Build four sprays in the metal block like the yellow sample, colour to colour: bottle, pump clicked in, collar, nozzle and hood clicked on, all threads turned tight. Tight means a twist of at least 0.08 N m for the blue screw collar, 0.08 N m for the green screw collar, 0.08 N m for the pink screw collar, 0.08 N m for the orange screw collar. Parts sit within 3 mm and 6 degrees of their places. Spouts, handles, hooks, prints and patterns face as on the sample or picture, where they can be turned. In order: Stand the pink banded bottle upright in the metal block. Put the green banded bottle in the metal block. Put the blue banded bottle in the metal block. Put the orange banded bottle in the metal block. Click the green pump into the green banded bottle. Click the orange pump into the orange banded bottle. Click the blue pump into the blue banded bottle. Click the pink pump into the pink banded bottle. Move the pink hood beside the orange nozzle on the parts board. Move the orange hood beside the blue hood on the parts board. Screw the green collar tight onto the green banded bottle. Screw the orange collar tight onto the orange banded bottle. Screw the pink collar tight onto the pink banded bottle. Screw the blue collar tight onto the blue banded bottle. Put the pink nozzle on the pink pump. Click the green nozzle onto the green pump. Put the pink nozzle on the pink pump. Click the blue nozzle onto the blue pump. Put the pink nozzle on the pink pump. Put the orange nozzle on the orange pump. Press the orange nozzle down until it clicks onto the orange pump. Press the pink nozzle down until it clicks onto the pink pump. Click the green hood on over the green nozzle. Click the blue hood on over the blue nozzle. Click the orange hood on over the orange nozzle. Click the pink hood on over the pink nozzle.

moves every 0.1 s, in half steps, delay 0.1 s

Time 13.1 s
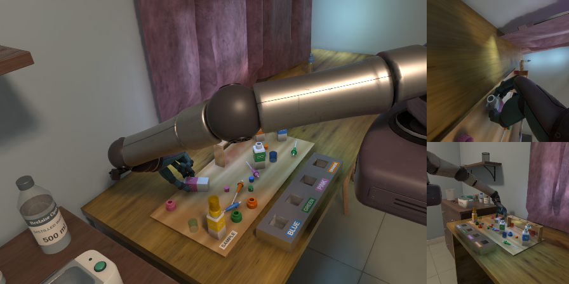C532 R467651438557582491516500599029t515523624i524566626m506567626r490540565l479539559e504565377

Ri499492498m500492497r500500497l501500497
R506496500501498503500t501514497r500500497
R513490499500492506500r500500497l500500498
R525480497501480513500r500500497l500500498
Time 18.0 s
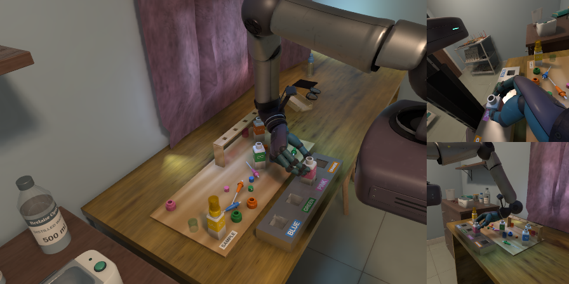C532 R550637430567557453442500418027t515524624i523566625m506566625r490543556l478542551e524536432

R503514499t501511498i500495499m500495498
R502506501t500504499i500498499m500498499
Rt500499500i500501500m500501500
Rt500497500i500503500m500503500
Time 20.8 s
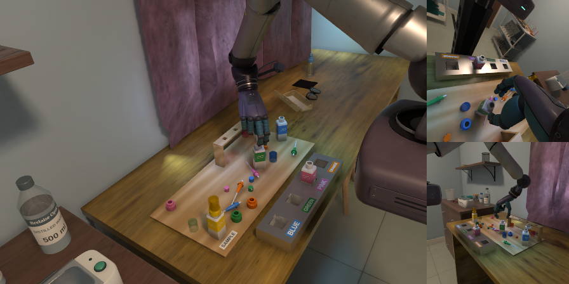C532 R522628458500600501515501401046t515517624i524577625m506577625r490540566l478539559e531512427

R502502501
R500506500
R500520500498502499500
R499534497
R501546498
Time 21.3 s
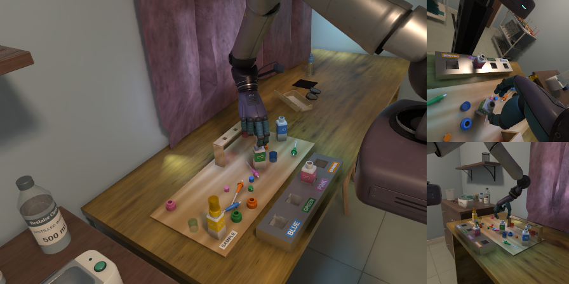C532 R521629458500600501515501401046t515517624i524577625m506577625r490540566l478539559e531513428

R501550498t500505500i500495500m500495500
R501544498
R503534499t500505500i500495500m500495500
R502518501t500504500i500495500m500495500
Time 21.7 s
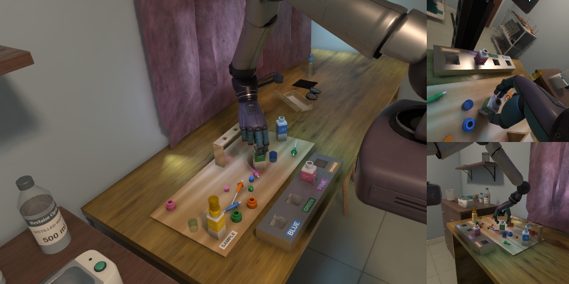C532 R521638458501600500514500401039t515520624i524574625m506574626r490540566l478539559e529519430

R502508501t500504500i500495500m500495500
Ri500495500m500495500
Rt500504500i500495500m500495500
Rt500501500i500499500m500499500
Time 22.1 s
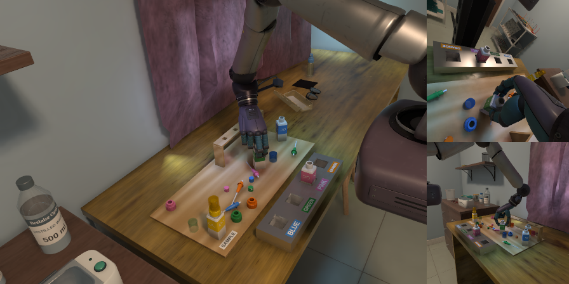C532 R521640458501600500514500401030t515523624i524568625m506569626r490540566l478539559e529521431

Rt500507498i499497499m500497498r500500499l501500499
Rt501513497i499495499m500495498r500500497l501500497
Rt501515496i499494498m500494497
Ri499493498m500493498r500500497
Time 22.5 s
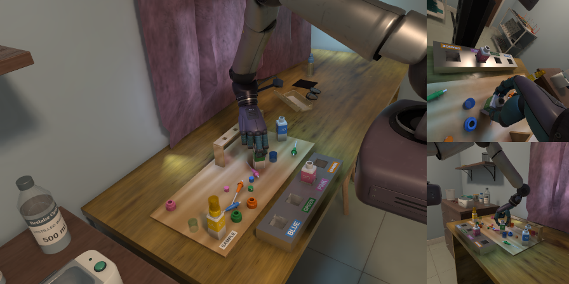C532 R521640458501600500514500401028t515524624i524567625m506568625r490540565l479539558e529521431

Rt501514497r500500497l500500498
R505496493500502500500l500500498
R508488484500508500500r500500497l500501498
R517470457500520500500
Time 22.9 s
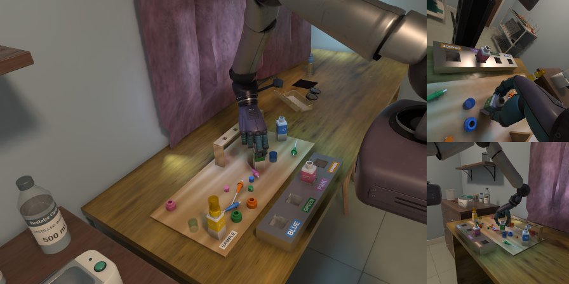C532 R521640458501600500514500401027t515525624i523567625m507567625r490540561l479540555e529521431

R531446422500536500500r500500497l500501498
R546432385501554503500
R557430357499566502500
R562450344500572500500r500501498l500501498e562392447
